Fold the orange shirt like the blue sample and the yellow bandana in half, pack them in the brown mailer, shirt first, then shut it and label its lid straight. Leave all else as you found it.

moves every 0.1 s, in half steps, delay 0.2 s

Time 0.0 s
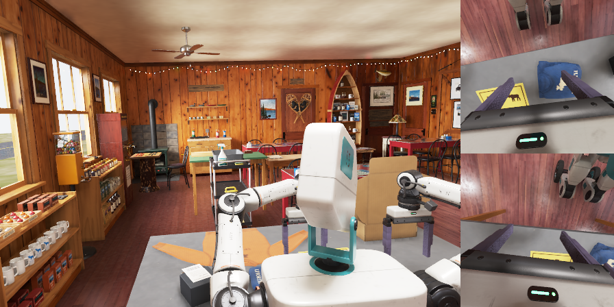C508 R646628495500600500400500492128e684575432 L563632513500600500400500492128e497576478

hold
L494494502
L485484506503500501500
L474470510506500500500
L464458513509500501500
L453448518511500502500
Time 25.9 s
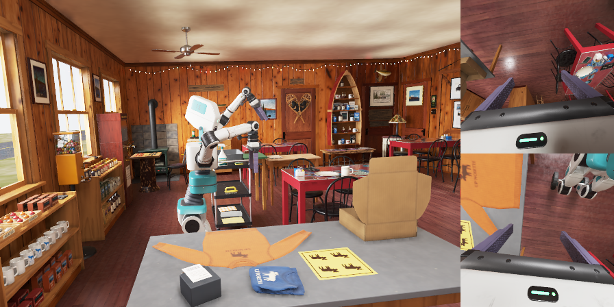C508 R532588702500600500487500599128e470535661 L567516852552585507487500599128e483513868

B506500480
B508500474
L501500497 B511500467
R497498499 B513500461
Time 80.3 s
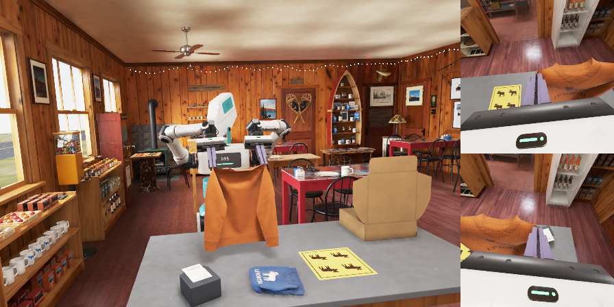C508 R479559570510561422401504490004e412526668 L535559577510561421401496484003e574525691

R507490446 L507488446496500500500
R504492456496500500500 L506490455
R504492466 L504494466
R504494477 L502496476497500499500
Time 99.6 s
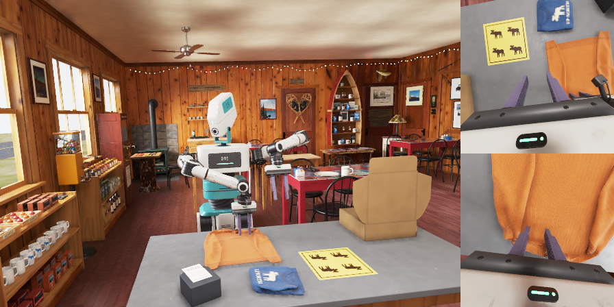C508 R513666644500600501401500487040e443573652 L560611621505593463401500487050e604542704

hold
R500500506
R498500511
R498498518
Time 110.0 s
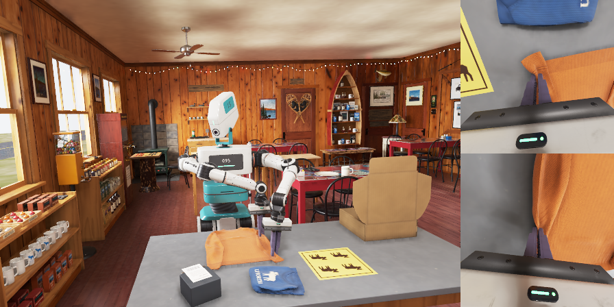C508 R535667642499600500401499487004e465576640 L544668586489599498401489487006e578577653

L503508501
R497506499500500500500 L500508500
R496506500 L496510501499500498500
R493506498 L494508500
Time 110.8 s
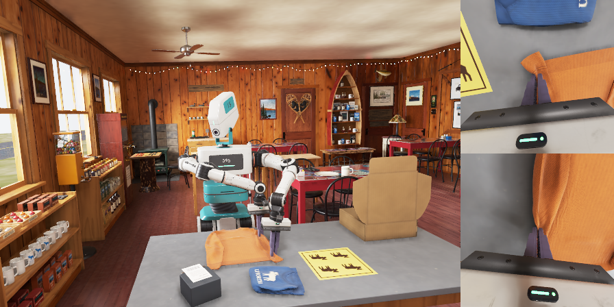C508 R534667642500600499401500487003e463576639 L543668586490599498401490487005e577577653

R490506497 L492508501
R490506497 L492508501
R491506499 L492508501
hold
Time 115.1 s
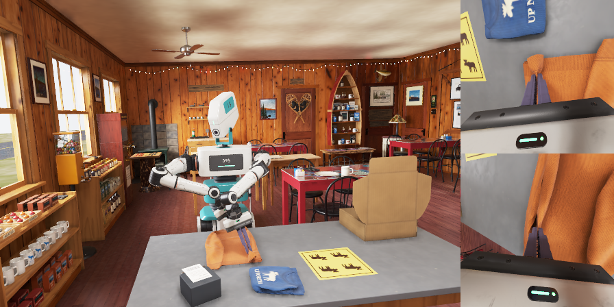C508 R509661639552585501416552486003e402579635 L515662582532594491406530484004e535577648

hold
hold
hold
hold
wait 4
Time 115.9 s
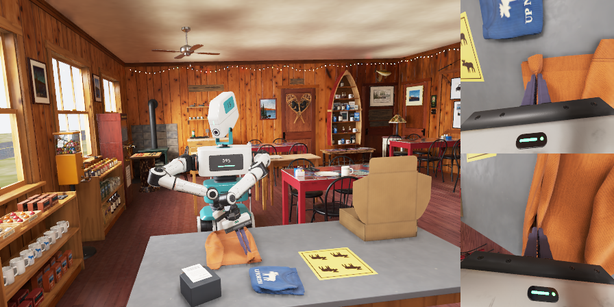C508 R508662639553585501416553485003e401580636 L515662582532594491406530484004e534578648

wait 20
R496506500e500496500 L498504501499500503500
R491510499 L496510501
R489510498 L496512500500500504500
R489510498 L496510500500500504500
L498506501
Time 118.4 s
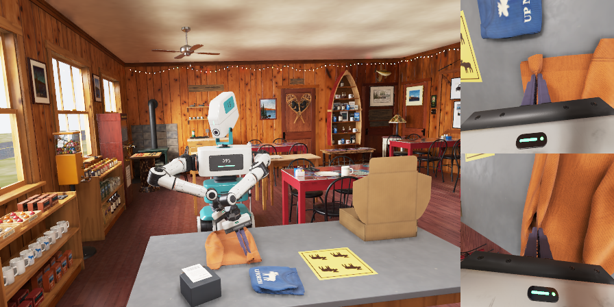C508 R507663639553585501416553485003e400579636 L514664582531595490406529484004e535578648

L500502500
hold
R500500500
R500500500500500500525 L500500500500500500523
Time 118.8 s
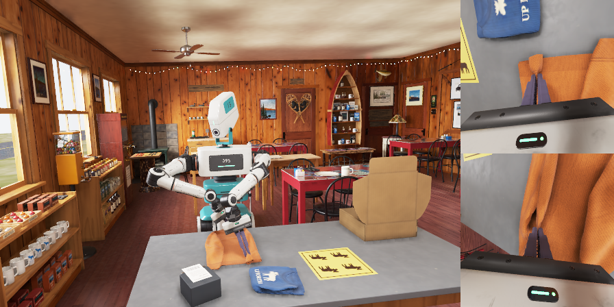C508 R505664639553585501416553485003e399580637 L514665582529595490405527483004e536579648

hold
hold
hold
hold
hold
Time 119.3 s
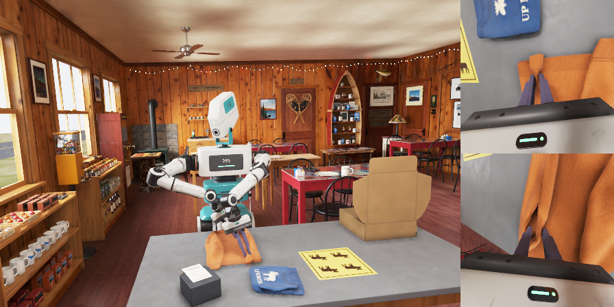C508 R505664639553585501416553485028e399580637 L514665582529595490405527484023e536579648

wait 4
R491500499500500504500 L491500499500502504500
R480498497499500509500 L482498498499502509500
R466496496501500515500 L473496495499502513500
R457492495501502521500 L464494495498504518500
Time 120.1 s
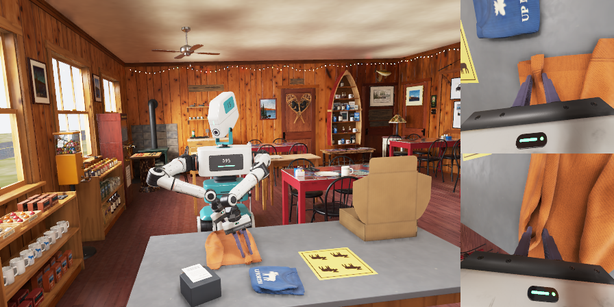C508 R505664639552585501416552485028e399579637 L513665582528596490405526484027e536579648

R454482498499502526500 L460486496498504522500
R455472500498502529500 L463474499498502522500
R463460503498502529500e521444494 L473462502497502520500
R469454508499500526500e528442496 L483456506497502516500
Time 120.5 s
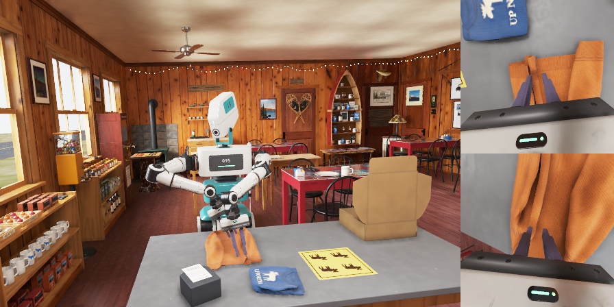C508 R496662638539592500409539486028e399574636 L506663581515598488402513486027e539577647

R468456510498500522500 L495454510497502510500
R464458512497500516500 L501456513498502507500
R461458510495502510500 L505456513
R461460510495502508500 L509456514498500501500
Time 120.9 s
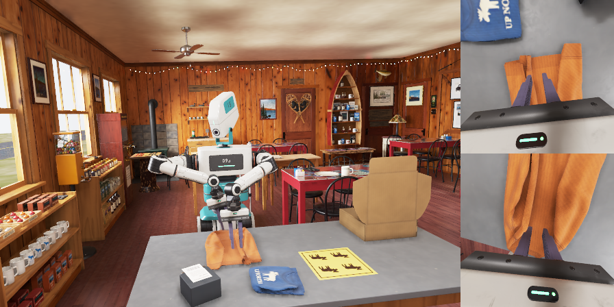C508 R488652639521598498403520487028e403562636 L502654583503599486401501487027e548570647

R462460512495500508500 L512458515497500499500
R462460512495500508500 L512458515497500499500
R462460512495500508500 L512458515
R461460510495500508500 L512458515497500499500
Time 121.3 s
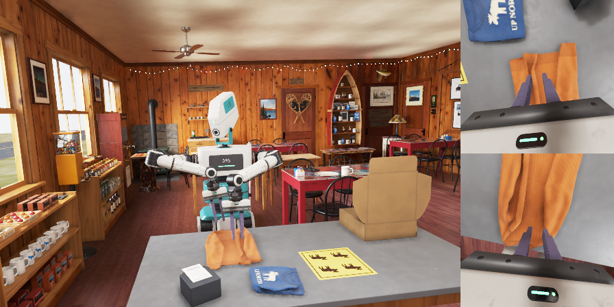C508 R479643642514599494402513487028e398555639 L503644586502599484401500488027e555563648

R461460510495502510500 L513458517
R462462512497502510500 L513458517498500501500
R466464511497500508500e483472522 L511462513498500501500
R471468509496500506500 L511468511497500499500
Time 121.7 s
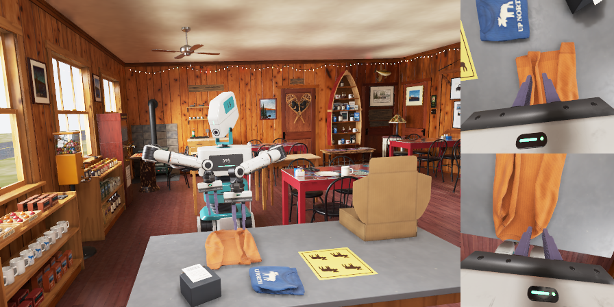C508 R471634644508599490401506487028e393549644 L506635589502598482401500488027e561556650

R479478506498500505500 L505476509
R484486504498500505500 L504482505
R492492501
L501498502
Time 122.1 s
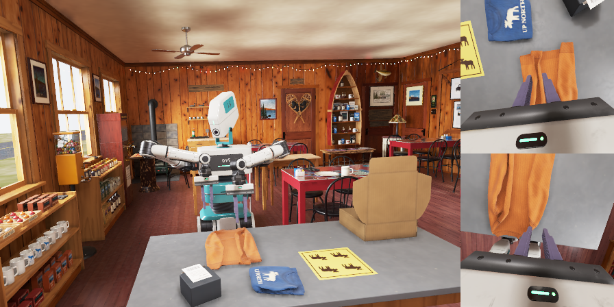C508 R464627647503599487401501487028e389544648 L508627592502598480401500488027e565551652

hold
hold
R496502491502500499519 L500502511500500500514
R493502477 L499504526
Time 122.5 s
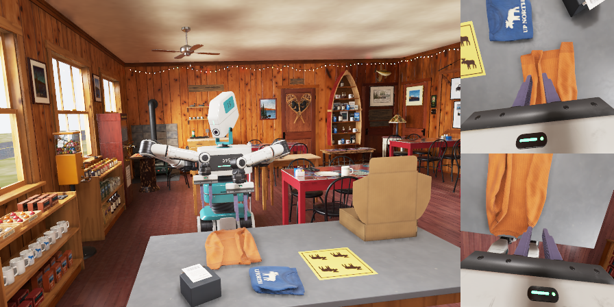C508 R463626647502599486401500487028e389543648 L508626592502598480401500488027e565551652

R488502464503500501500 L500504539503498501500
R485504454 L500506551507498502500e517486511
R482506442503500501500 L499508565507500502500
R480506435504500500500 L500510573506500500500
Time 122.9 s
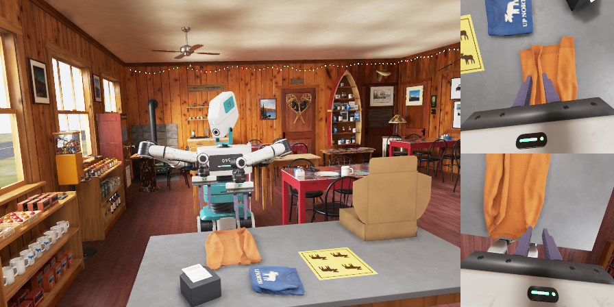C508 R461627641502599488401500487038e387545649 L508627599502598481401500487037e568550653

R478504431 L499508575508500499500
R478506431503502501500e496508500 L499508575509500501500
R481506432503500501500e500508496 L499510575509500501500
R485506433503500501500e505510492 L496510574509498501500
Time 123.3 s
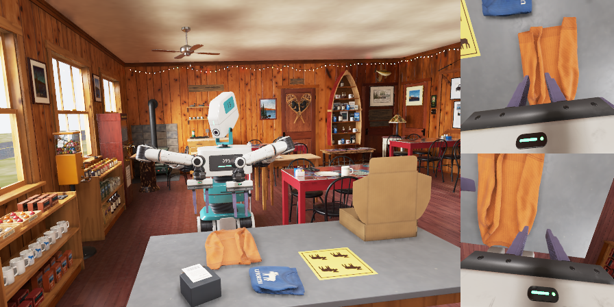C508 R457628626501600491401500487047e384550649 L508629615502599486401500487041e572547656

R493512432504500499500e514512486 L486512571509498501500
R504518432503500497500e523512481 L475516563507500502500
R514524435503500497500 L455522540507500502500
R521526436503500497500 L438526517506500500500
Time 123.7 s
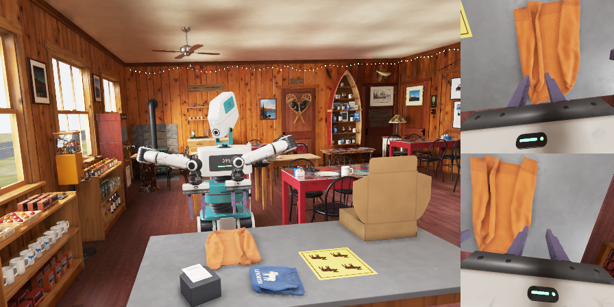C508 R454630611502600495401501487047e385552647 L506631631501600491401500486041e575545658

R525528437502500495500 L430526503506500500500
R528528438502500495500 L429524499505500502500
R529526440502500495500 L431524498503500503500
R529526440502500495500 L431526498503500501500
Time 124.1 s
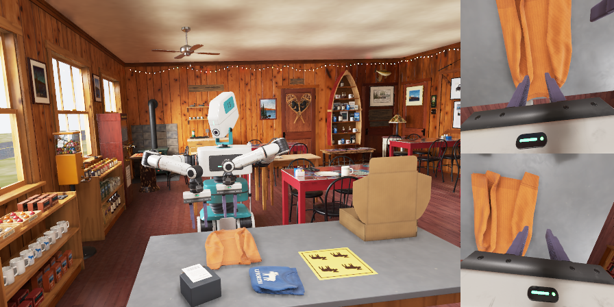C508 R459636597505600498401505487047e393556641 L493637634501600496401500486041e564548653

R527530441502500495500 L430528497503502501500
R526536445502500495500 L432530496503502501500
R528546455500500496500 L440540495503500501500
R526554467 L449550496
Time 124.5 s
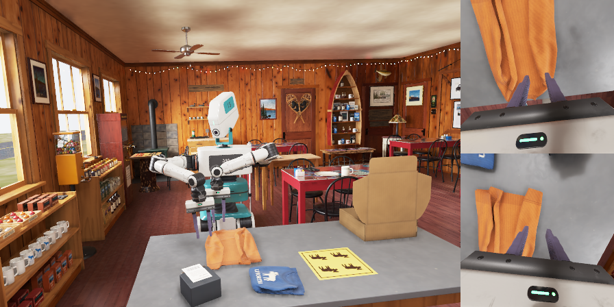C508 R465643584508600502401509487047e405563635 L477643634500600499401500487041e549553649

R521562477499500498500 L460560496
R517566487 L471564496
R511564494 L481562496
R506556498 L490554497
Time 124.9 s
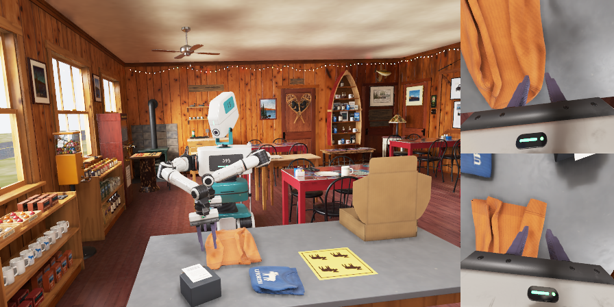C508 R470655578510599503401511487047e415571632 L467655633500600500401501487041e537562648

R501542497 L496542500
R499528498 L498528501
R500514500 L500514500
hold
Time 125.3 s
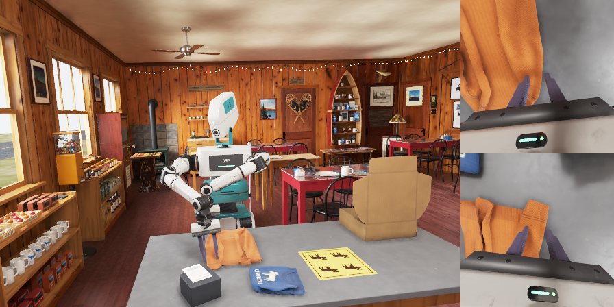C508 R471666577511599502401511487047e419578632 L465666633500600500401500487041e533569648

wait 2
R500500500
R500502500 L500502500
R500504500 L500504500
R503504501 L500504500
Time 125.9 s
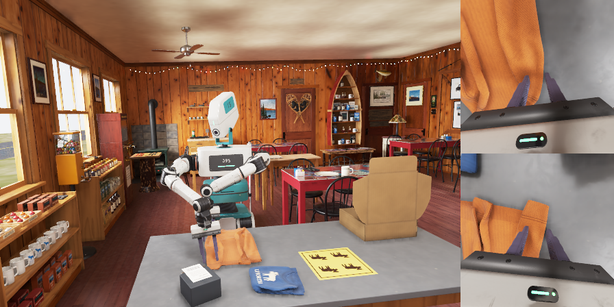C508 R471667577511599502401511487047e419579632 L465667633500600500401500487041e533570648

R503504501
L500504500
hold
R501506502 L500504500
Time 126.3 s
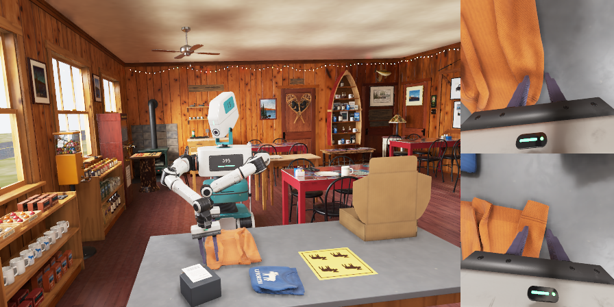C508 R471668577510599502401510487048e419580632 L465667633500600500401500487041e532571648

L500504500
hold
L500504500
hold
L500506500
hold
hold
R503506501502500499492 L500504500501500502492
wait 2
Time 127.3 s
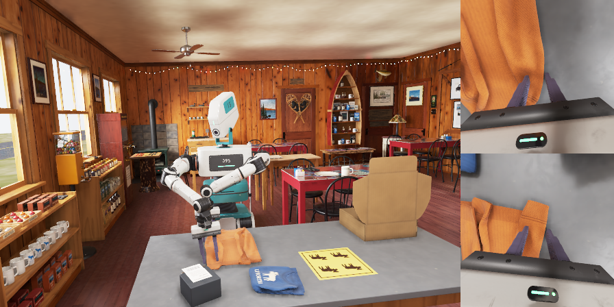C508 R471668577510599501401510487048e419580632 L465668633500600500401500487041e532571648

hold
R500504500499500498492 L498504501500500500492
hold
R500506500500500500492 L498504501501500502492
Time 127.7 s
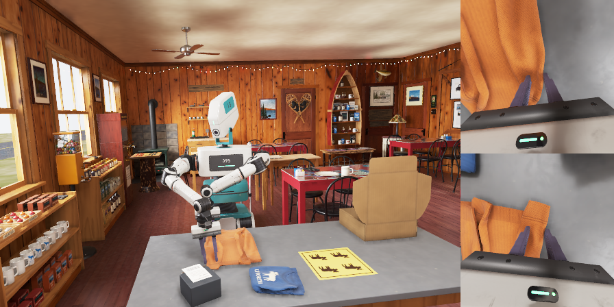C508 R471668577510600502401510488040e419580632 L465668633500600500401500487034e532571648

hold
R498506501502500499492 L500504500501500502492
L500506500
R496508500501500502492 L500506500500500500496
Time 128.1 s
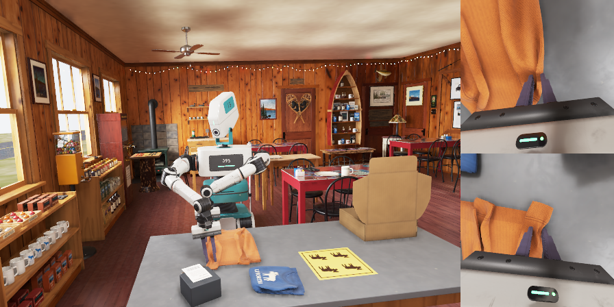C508 R472668577510599501401510488025e419580632 L465668633500600500401500487018e532571648

hold
R496510500501500502496 L500504500500500500497
hold
R496508500501500502497
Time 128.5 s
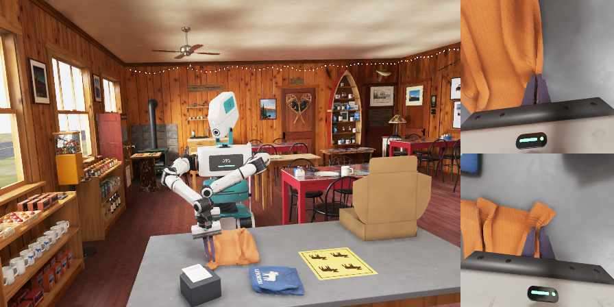C508 R472668577511599502401511487010e419580632 L465668633500600500401500486004e532571648

hold
R496510500 L500506500
R498510501 L502506499
R503510501 L504504500
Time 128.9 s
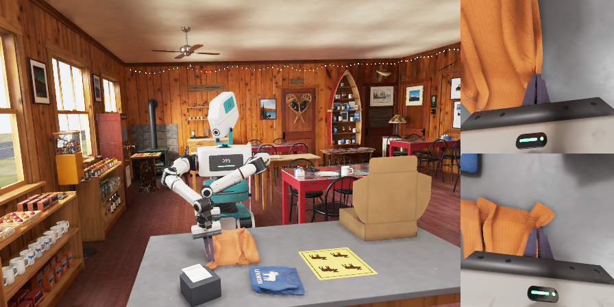C508 R472668577511599502401511487005e420580632 L465668633500600500401500487002e532571648

R504510500 L506504500
R507508502500500500500 L509506501
R507508502 L511506500
R507508502 L509506501
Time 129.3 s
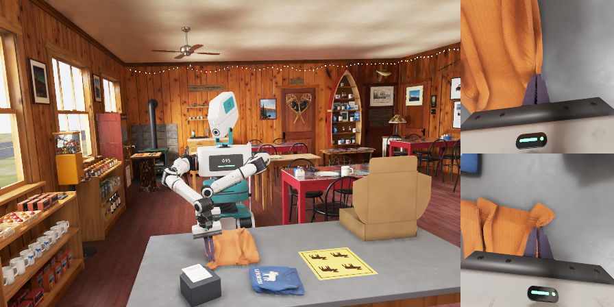C508 R473668577510599502401510487005e420580632 L465668633500600499401500487002e533571648

R510508503 L509506501
R510506503 L509506501
R509506501 L509506501
R507508502 L509506501
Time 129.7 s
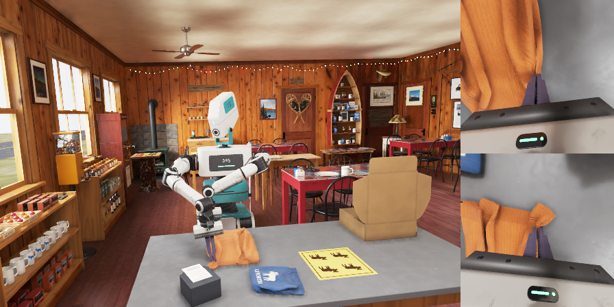C508 R474668577510599501401511487005e421580631 L467668633500600499401500487002e534571648

R505508502
hold
L504506500
hold
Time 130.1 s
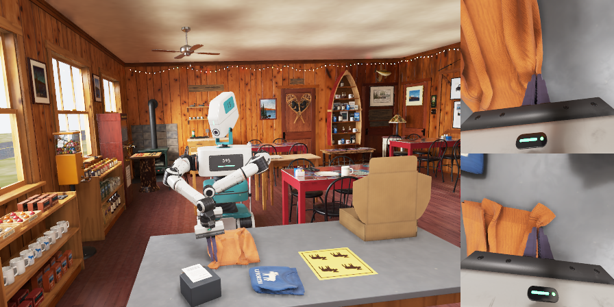C508 R475668577510599501401511487005e422580631 L468668633500600499401500487002e535571648

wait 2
R501504502499500503500 L504502500501500502500
R503498501498500507500 L507494502500500504500
R503490501498500511500 L508486503501502508500
R504482499495500515500 L510476503500502511500
R508476499493500515500 L514474503499500515500
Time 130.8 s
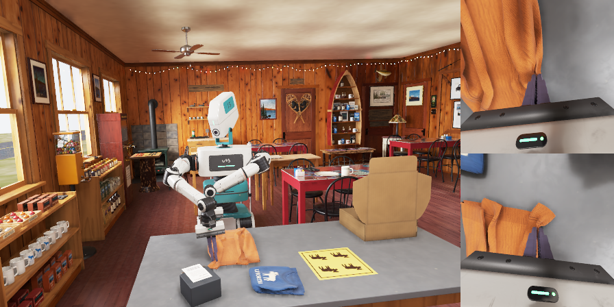C508 R476668578508600501401508487005e423579631 L469668633498600499401498487002e537570647

R511476500492502518500 L520476503498500518500
R518476502493502520500 L522478502499500520500
R522480502495500521500 L525480503498500522500
R524482502495500521500 L527482505498500522500
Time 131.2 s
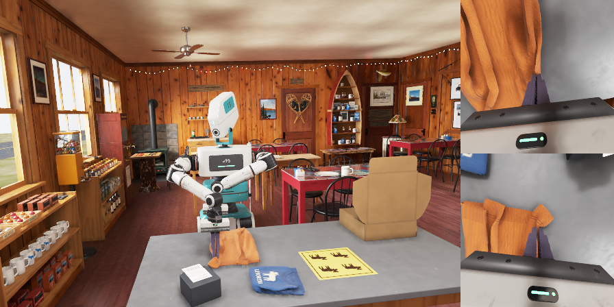C508 R477663577496600496401496488005e428575631 L472662634487599498402487488002e549566647

R527484505493500520500 L529486504497500520500
R529488504492502518500 L529492504496500519500
R531494503494502513500 L532500505496500517500
R532502505495500510500 L534504504495500515500
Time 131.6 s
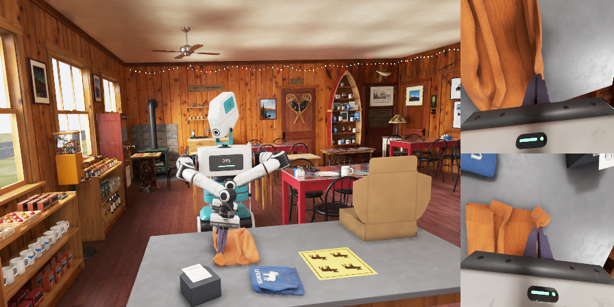C508 R483659578481598492403480489005e441573632 L478658635471596496405471488002e566566649

R532508505495500508500 L534508504495500515500
R532514505493500505500 L532512505494502513500
R531516503493500503500 L529514504493502511500
R527520503 L525516503495500508500
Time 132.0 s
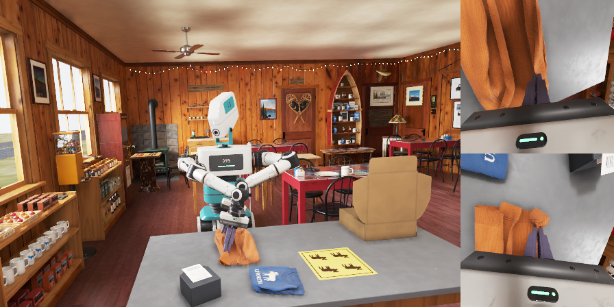C508 R490659579472595488405471490005e454576635 L485659636460591492409459489002e580568654

R522518502496500501500 L523516504497500508500
R515516501496500500500 L518512502498500505500e525506514
R511510500 L511508502497500503500e512504508
R504506500 L504504500e506502504
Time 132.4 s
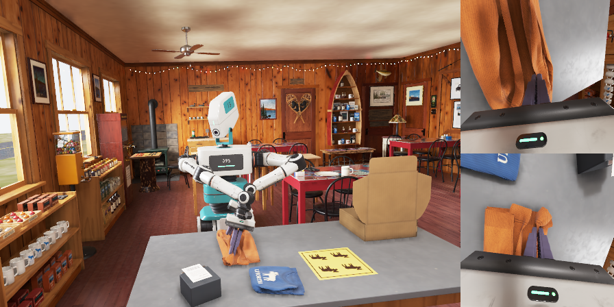C508 R496663580471594485405469492005e461580639 L491662637453588489413452492002e589572659

L502502499e503498501
hold
hold
hold
